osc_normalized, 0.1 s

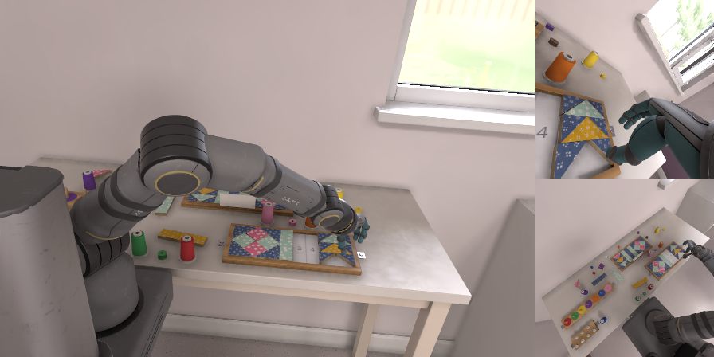R 272 -494 55, 15 -16 -98, 68 -70 22, 39, tips 12 14 104, 20 66 106, 6 65 106. Base. Camera -431 -306 567, 89 2 -46, 6 -100 7

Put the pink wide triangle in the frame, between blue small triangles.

[0.054, 0.092, 0.072, 0.000, 0.013, 0.073, -0.07, 0.000, 0.000, 0.000, 0.000, 0.000, 0.000, 0.000, 0.000, 0.000, 0.000, 0.000, 0.000]
